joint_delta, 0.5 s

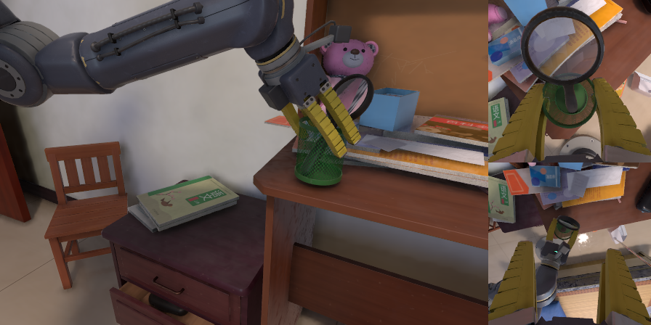R joints 93 34 -95 88 126 -105 86, 654 -196 618, 0 0 -100, 3 -100 0, 110. L joints 32 -11 -48 78 23 -90 60, 640 -178 389, 59 -19 -79, -32 -95 -1, 75. Camera 218 -428 538, 63 68 -39, 74 -68 1

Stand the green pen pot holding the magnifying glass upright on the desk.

L499501494483491523498494
